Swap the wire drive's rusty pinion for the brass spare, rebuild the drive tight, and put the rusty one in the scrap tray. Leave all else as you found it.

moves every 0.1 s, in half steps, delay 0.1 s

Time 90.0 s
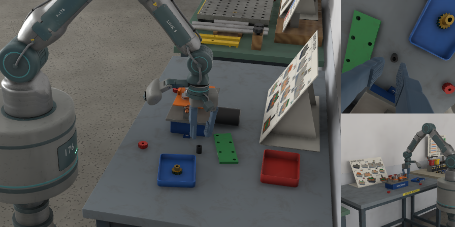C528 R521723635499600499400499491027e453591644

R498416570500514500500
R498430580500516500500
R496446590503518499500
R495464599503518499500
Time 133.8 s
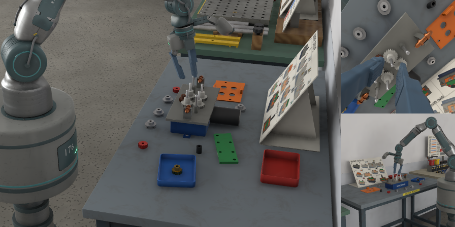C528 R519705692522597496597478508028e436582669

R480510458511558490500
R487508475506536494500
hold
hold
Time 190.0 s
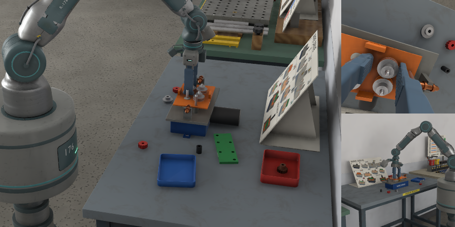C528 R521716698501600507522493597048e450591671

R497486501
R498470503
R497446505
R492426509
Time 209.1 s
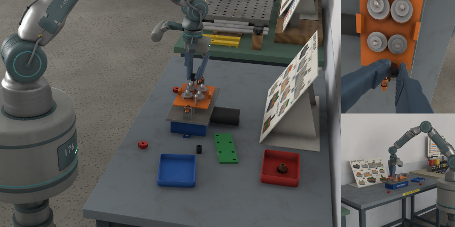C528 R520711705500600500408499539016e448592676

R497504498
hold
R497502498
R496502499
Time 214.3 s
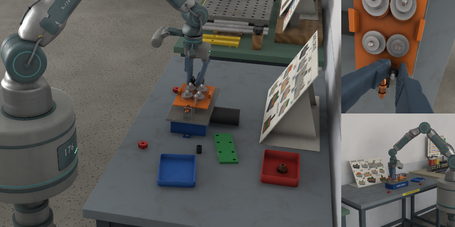C528 R520716705499600500407499537016e451594677

hold
R499504502
hold
R502502501
R502502504
R503502502
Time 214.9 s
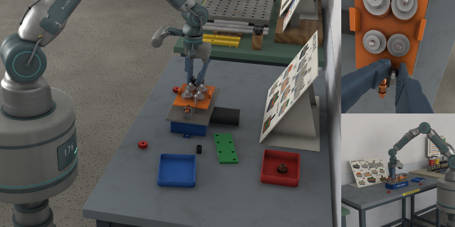C528 R521716705499600500407499537016e451594677

R505502503
R508502503
R509502504
R498498499500500500500
hold
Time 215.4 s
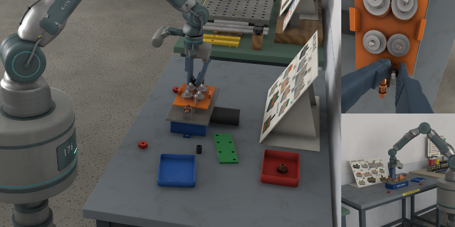C528 R521716705498600500407498538016e451595677

hold
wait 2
R500498500500500500512
hold
hold
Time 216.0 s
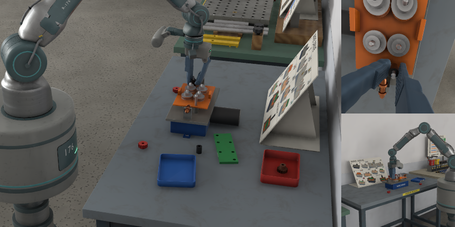C528 R521716705498600500407498538019e451594677

hold
R498490499
R496470499
R493446496501498498500
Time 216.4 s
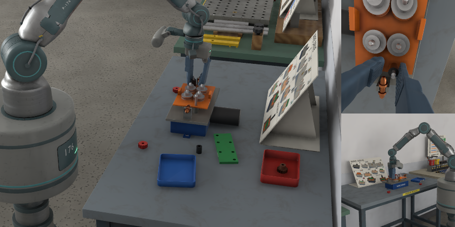C528 R520714706498600500407498538028e450594677

R494424484501496498500
R497426460500492500500
R500454426500486500500
R502488398500482500500
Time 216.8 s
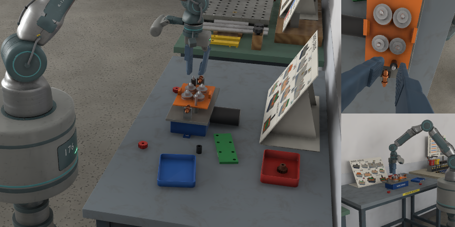C528 R520702700499600501406499533028e444587671

R499504387500480500500
R499506387498478499500
R498506386498478499500
R499506387498480499500
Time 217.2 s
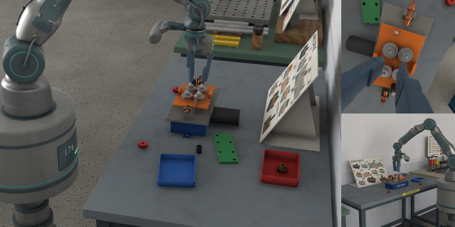C528 R521703675499600501401499517028e444585661

R499510387498480499500
R500518390498480499500
R499528392498480499500
R499540399498480499500
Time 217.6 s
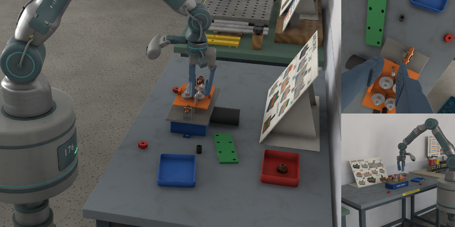C528 R521706655500600501400500504028e445586651

R498558411498482499500
R498574422498486499500
R499584435497488501500
R499578450497490501500
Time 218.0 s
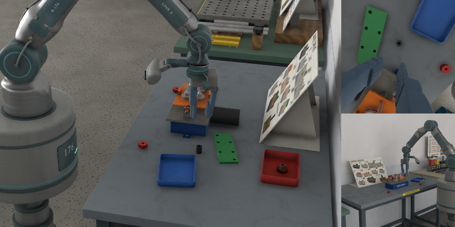C528 R522719637500600501400500492028e453592643

R498560466498494499500
R496536476
R498516489498498499500
hold
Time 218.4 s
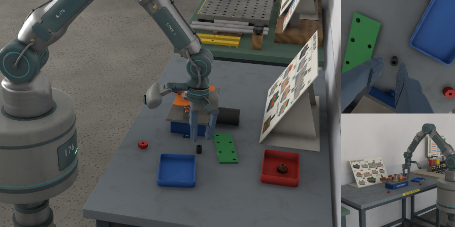C528 R522731630500600501401500488028e458596640

R499498502
hold
hold
hold
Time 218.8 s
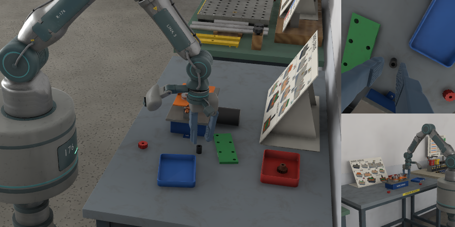C528 R522731630500600500401500487028e458596640

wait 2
R497516501
R497534501
R497544501
R499538502
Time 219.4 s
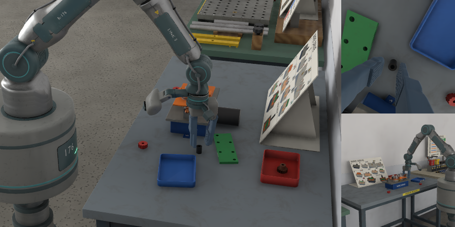C528 R522737630500600500401500487028e461600640

R500522500
R502506501
hold
hold
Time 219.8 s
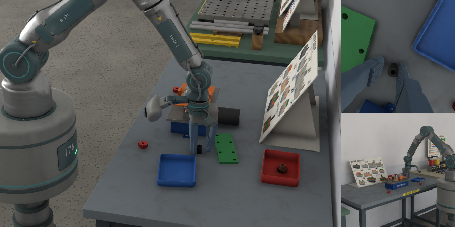C528 R522740630500600500401500487028e463602640

R500498500500500500472
hold
hold
hold
R497494501
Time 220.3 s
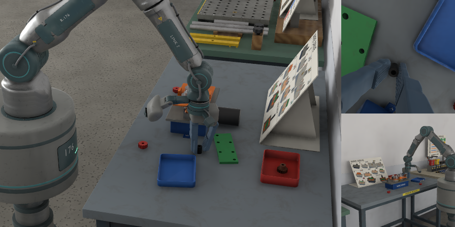C528 R522740630500600500401500487016e463602640

R497480501
R498464499
R498454499
R498458499
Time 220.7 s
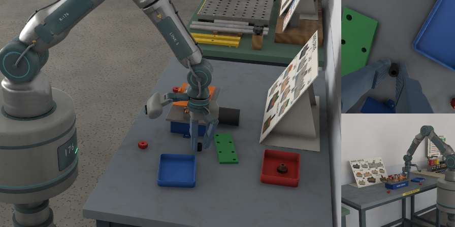C528 R522734630500600500401500487016e460599640

R497474501
hold
hold
R498498499
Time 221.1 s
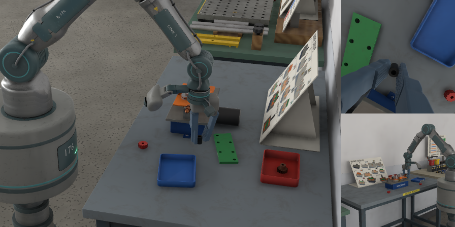C528 R522731630500600500401500487016e458597641

R497494501501502498500
R496480509501504498500
R497462519500508500500
R497438534499514502500
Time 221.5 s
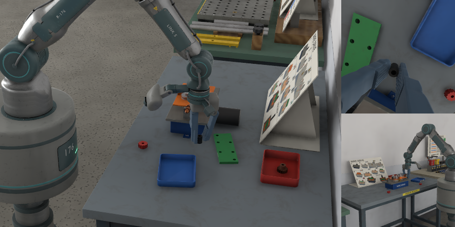C528 R522729632500600501401500489016e456595642

R497422548500520500500
R497414560500524500500
R495418571502528501500
R495430580502532501500
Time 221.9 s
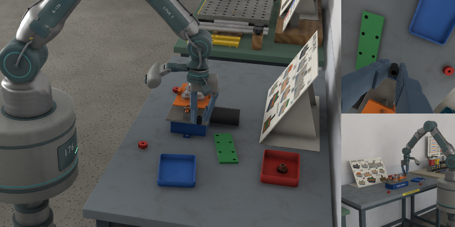C528 R522714642500600500400500504016e448587648

R496444590502536501500
R496458595501538503500
R496472588502536501500
R496498562502526501500
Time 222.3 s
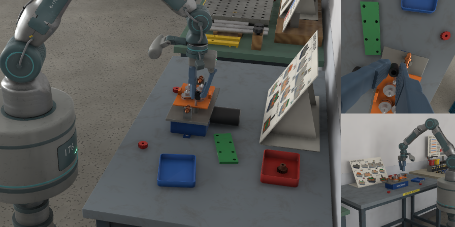C528 R521703661499600499405499530016e443585656

R495518533503514499500
R498518511
hold
hold
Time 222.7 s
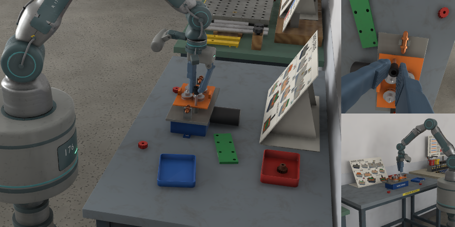C528 R521706667499600501408499539016e445586658

hold
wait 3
R498498496
hold
hold
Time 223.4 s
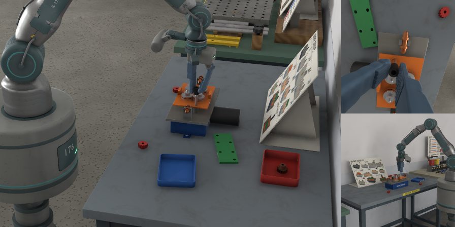C528 R521706667499600501408499539016e445586658

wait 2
R496500499
R496502499499500502500
R496504499
R498506499
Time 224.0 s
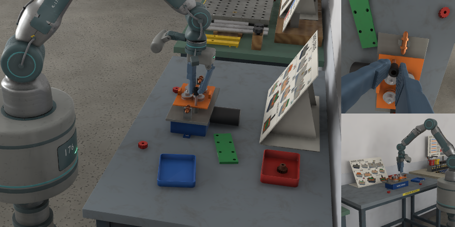C528 R521706667498600500408498539016e445586658

R498508499
R498510499
R497510498
R497508498
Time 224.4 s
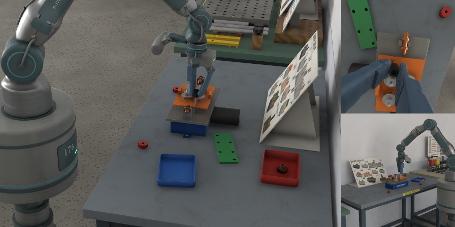C528 R521709667498600500408498539016e447587658

R497508498
R498508499
R498510499
R498508499
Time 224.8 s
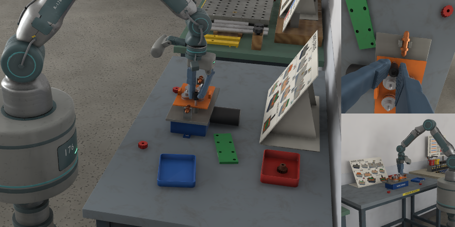C528 R521711667498600500408498539016e448588658

R497508501
R496508499
R497508498
R498508499
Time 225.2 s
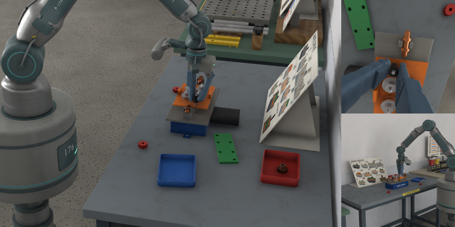C528 R521713667498600500408498539016e449589658

R498510499
R498510499
R497508498
R497506498
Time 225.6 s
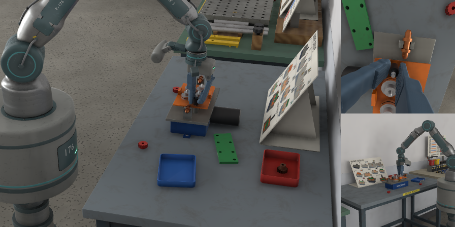C528 R521716667498600500408498539016e450589659

hold
R498498499500500500500
hold
hold
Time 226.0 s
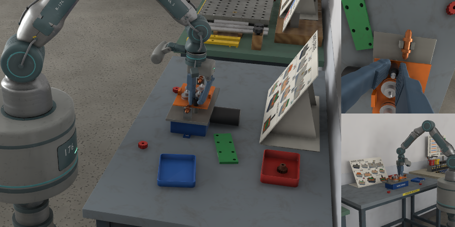C528 R521716667498600500408498539016e450590659

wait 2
R497498498
R497498498500500500512
hold
R496498499
hold
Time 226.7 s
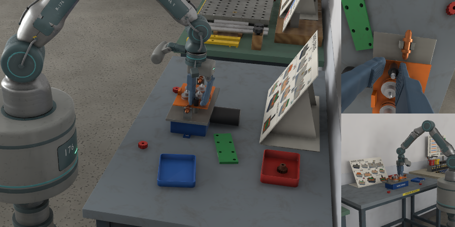C528 R521716667498600500408498539028e450590659

hold
R496482499
R493464500
R497440493500498500500
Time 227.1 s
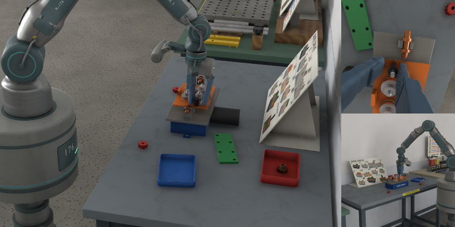C528 R520713667498600500408498539028e448588658

R505426482500494500500
R520450458501484503500
R535498432501474506539
R543542418501468506500
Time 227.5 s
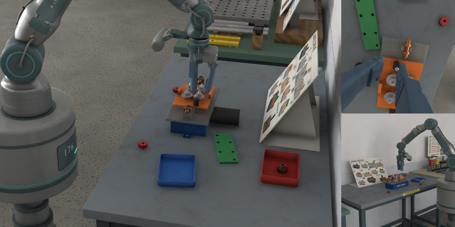C528 R524704659497600500404497529028e448587655

R543560418499468504500
R536566426499470504500
R535572432501474503500
R531578441501478503500
